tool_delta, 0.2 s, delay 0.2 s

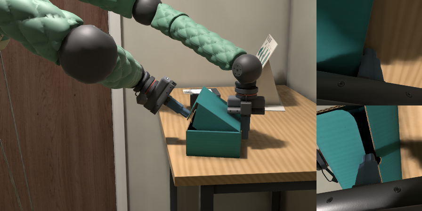R 77 368 1351, 81 57 -15, -56 82 11, 0. L 262 438 1336, 0 100 0, 98 0 -19, 0. Base. Camera 471, 0 25 97, 100 2 0

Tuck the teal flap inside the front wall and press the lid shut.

R500497510500500500501 L500502502494500500500 B500500500
